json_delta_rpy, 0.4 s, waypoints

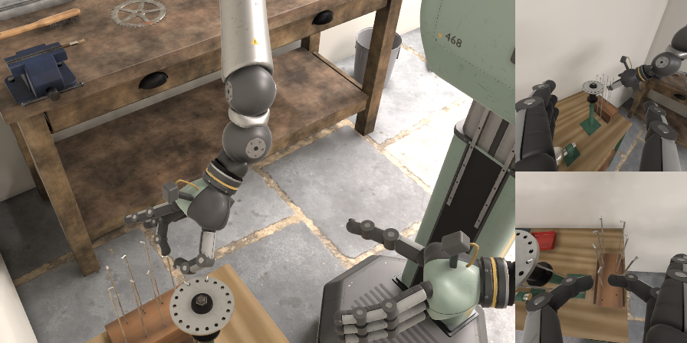R 706 -69 1051, 71 10 -69, 13 -99 -1, 19, tips 0 -19 129, 23 100 132, 0 17 131, -23 97 134. L 554 176 1193, 68 -70 -20, -71 -70 3, 126, tips 0 76 145, 23 -74 147, 0 -74 147, -23 -74 147. Base. Camera 867 410 1761, -40 -57 -72, -83 56 1

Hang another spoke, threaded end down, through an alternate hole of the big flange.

{"right": {"position": {"x": 3.4, "y": 0.6, "z": -2.0}, "rotation": {"roll": 0.0, "pitch": 0.0, "yaw": 0.1}, "thumb": {"thumb_x": 0.0, "thumb_y": 0.3, "thumb_z": 0.5}, "index": {"index_x": 0.0, "index_y": 3.5, "index_z": -2.6}, "middle": {"middle_x": 0.0, "middle_y": 0.1, "middle_z": -0.1}, "ring": {"ring_x": 0.0, "ring_y": 5.0, "ring_z": -4.8}}, "left": {"position": {"x": -0.2, "y": -0.3, "z": 0.1}}, "base": {"forward": 0.5, "left": -0.4, "turn_left": 0.0}}
